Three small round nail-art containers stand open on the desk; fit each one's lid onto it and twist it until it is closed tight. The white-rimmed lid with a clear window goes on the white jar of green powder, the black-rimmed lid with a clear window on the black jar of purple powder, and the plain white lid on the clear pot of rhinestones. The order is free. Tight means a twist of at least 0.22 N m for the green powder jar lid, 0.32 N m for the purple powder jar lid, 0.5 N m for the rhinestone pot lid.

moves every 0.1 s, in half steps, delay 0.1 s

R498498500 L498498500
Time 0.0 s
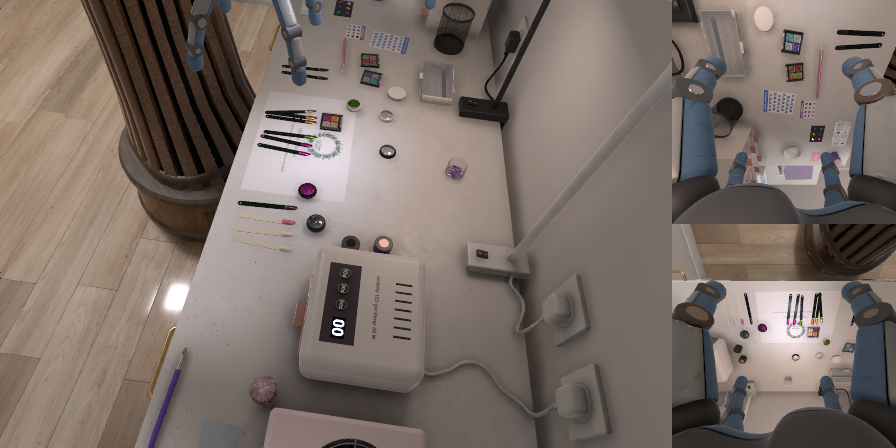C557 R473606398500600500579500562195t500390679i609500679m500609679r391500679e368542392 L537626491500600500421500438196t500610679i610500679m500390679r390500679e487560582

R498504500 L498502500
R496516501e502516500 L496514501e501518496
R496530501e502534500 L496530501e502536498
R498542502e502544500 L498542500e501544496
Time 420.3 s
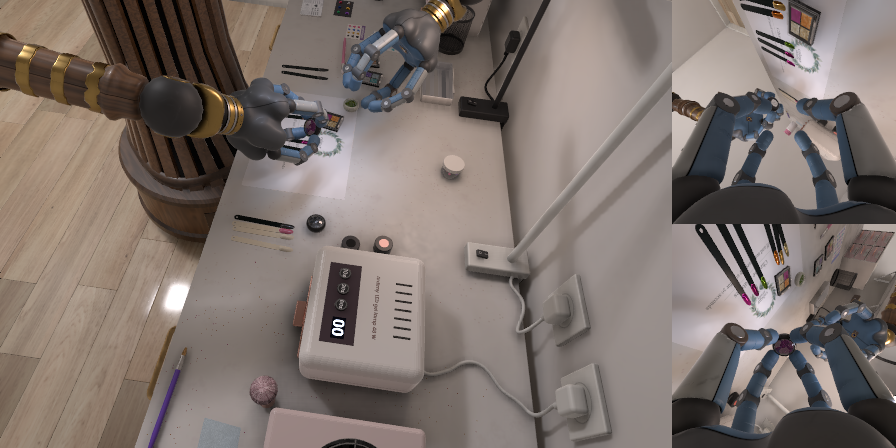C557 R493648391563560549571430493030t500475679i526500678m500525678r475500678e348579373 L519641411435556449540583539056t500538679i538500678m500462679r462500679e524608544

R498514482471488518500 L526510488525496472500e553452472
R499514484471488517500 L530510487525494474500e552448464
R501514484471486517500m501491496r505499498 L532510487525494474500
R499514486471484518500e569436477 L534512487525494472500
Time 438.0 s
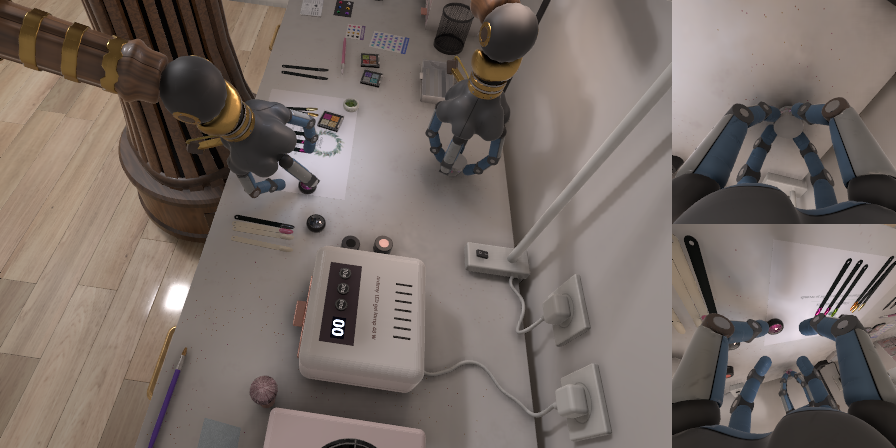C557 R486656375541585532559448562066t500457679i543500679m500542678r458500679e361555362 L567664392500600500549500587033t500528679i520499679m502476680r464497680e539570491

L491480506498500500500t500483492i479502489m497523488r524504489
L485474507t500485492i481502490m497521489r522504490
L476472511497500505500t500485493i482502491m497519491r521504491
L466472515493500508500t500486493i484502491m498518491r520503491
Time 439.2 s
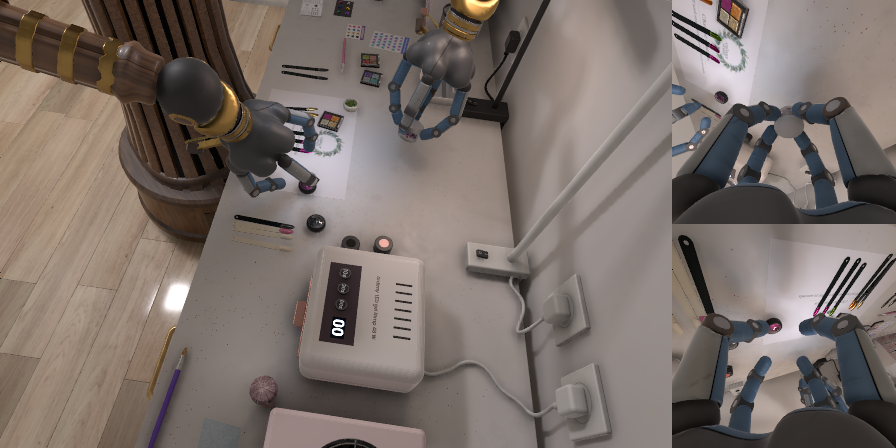C557 R486655376543584534558446561066t500457679i543500679m500542678r458500679e360557362 L541649402471593476543535583034t500529680i520500680m501476680r463499680e544583521

R495486505508500490500 L447482522478500531500
R493486508510502488500 L451484519478500531500t500484492i482503490
R492484510511502485500 L455484518476500530500
R492482510515502484500 L456484516476502530500
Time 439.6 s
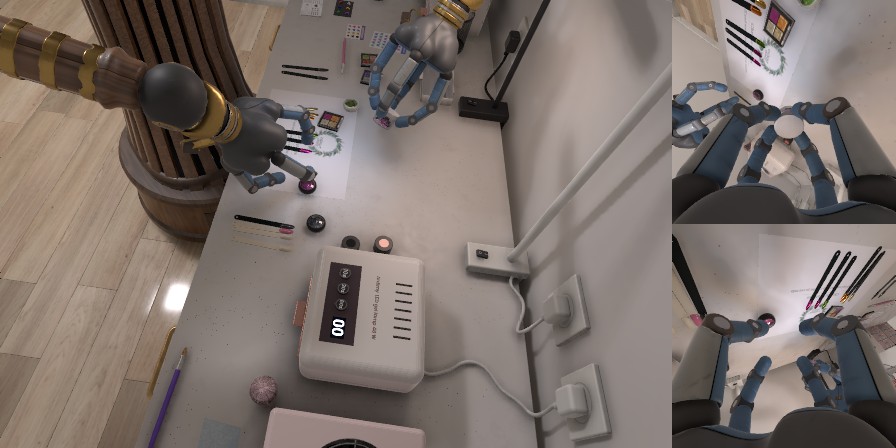C557 R486652377550578539554438556066t500457679i543500679m500542678r458500679e354561364 L529644406452579461533557575034t500529680i520500680m501476680r463499680e537595533

R493480514517502482500e468546523 L458484515478502529500e460540525
R493478514518502480500e469550529 L460486513478500529500e460538521
R493478516520502479500e471560535 L462486512478500529500
R496476517522502477500e474564540 L461486510478500529500
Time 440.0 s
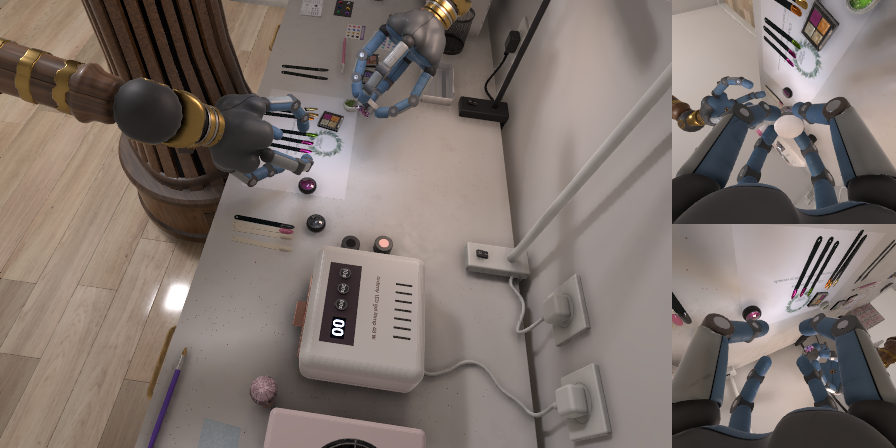C557 R484648380560565547545424547066t500457679i543500679m500542678r458500679e345571369 L520640408437558449518576563034t500529680i520500680m501476680r463499680e527605541

R496476517522500477500 L463488510478502529500t499485493i484504492m498517492r521503491
R498478517522502477500 L467488507478502529500t499483492i482504490m498519490r523503490
R500480520522502477500 L468488505479500527500t499483492m498519491
R503480522520500477500 L472490504481500525500t499485493i485503492m498516492r520503491
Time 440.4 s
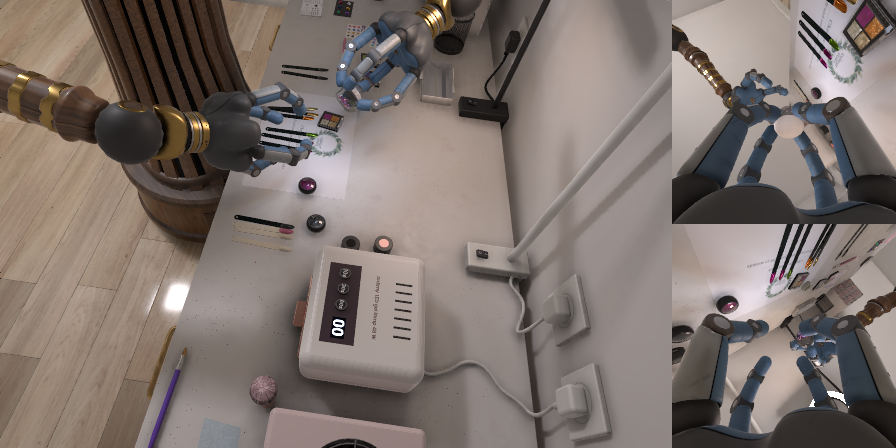C557 R484642384570545555532411533066t500457679i543500679m500542678r458500679e339584378 L512637410426534441501587549034t500529680i521501680m501476680r463499680e515614543

R505480522520500477500e505554542 L475490505482500522500t499487494i488503494m499513494r517503493
R507482525522500477500e511552543 L478492503484500522500t499487494
R512482526522502477500e518552545 L482492502486500519500t499487494
R516486527520502477500e526550546 L484492499487502515500t499487494r518503493
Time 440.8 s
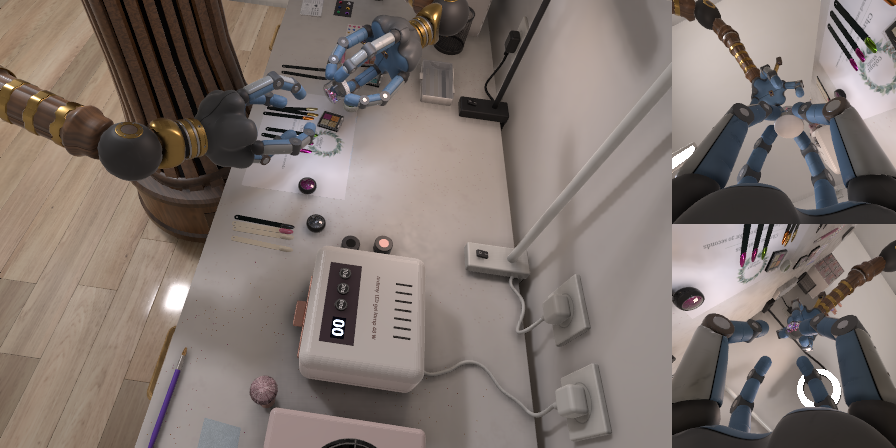C557 R486637389576523560516403518066t500457679i543500679m500542678r458500679e339596388 L507634410423513438486592537035t500530680i521501680m501475680r463499680e506620542

R521488530518500480500e533544540 L486494501490502512500
R526492533515500483500e536536533 L490496502492500510500
R529494531512500487500 L492498502493500508500
R526496527507500492500 L494496501
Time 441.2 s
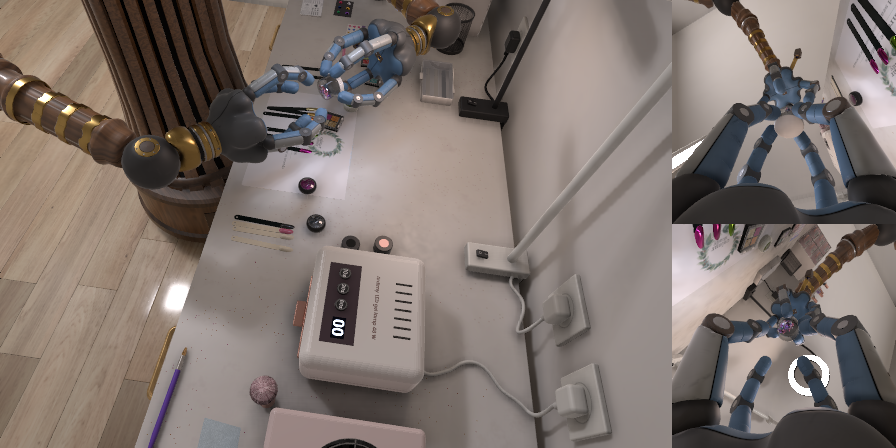C557 R491634395579505562502400505066t500457679i543500679m500542678r458500679e344606397 L504633410422501438478593530035t500530680i521501680m501475680r463499680e502622541

R523498522503500495500 L496498501498500502500
R518498519 Lt499486494i488504494m498512495
R516498515
R513498512
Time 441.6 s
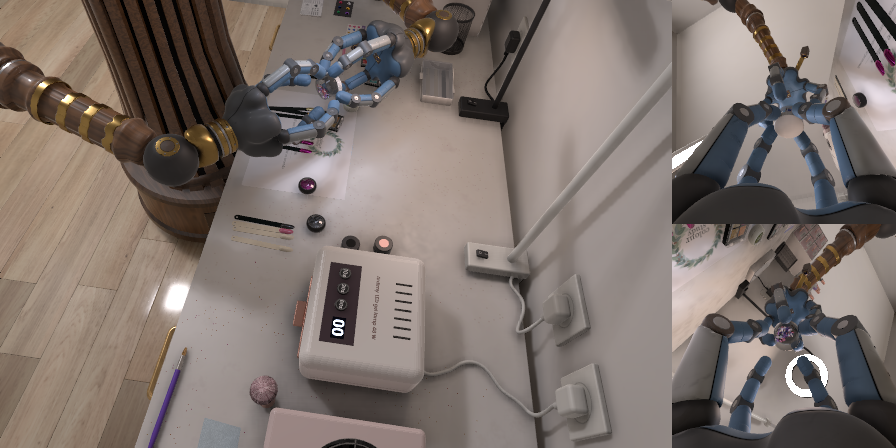C557 R496634400578501562499400503066t500457679i543500679m500542678r458500679e349609400 L504633410422499438476593529035t500530680i521501680m501475680r463499680e501622540

R508498510
R506498507
Re505498495
hold
